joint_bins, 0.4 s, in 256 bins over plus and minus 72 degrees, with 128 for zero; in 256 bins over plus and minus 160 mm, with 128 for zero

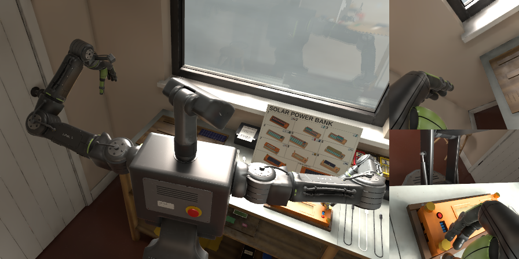R joints 83 82 -107 66 125 -96 -141, 293 -545 50, 0 2 -100, -48 87 1, 12, tips 15 35 123, 23 64 125, 6 60 125, -10 42 56, -22 42 51. L joints 110 83 -66 102 89 -97 18, 401 445 395, 0 0 -100, -100 0 0, 96, tips 15 12 123, 21 -106 124, 4 -106 125, -13 -107 122, -28 -104 102. Torso joints 389. Base. Camera -556 -154 1006, 77 17 -62, 24 -97 3

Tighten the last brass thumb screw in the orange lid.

137 121 120 140 100 117 89 26 128 128 128 128 126 127 128 128 128 128 128 128 128 128 128 128 128 128 128 128 128 128 255 128 128 128 128 128 128 128 128 128 128 128 128 128 128 128 128 128 128 128
